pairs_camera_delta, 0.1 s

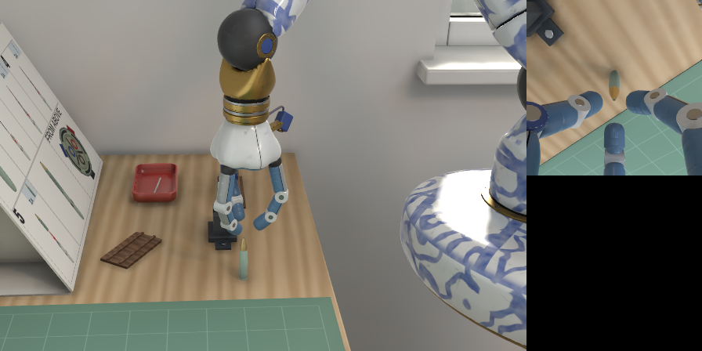R -25 59 1078, -2 90 44, 43 40 -81, 23, tips 0 -20 146, 17 10 147, -17 10 146. Camera 616, 2 -90 -43

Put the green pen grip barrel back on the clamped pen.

position x=-2 y=+15 z=+6 rotation rx=+0.0 ry=+0.1 rz=+0.0 grip=+1 thumb thumb_x=+0 thumb_y=+0 thumb_z=+0 index index_x=+0 index_y=+0 index_z=+0 middle middle_x=+0 middle_y=+0 middle_z=+0
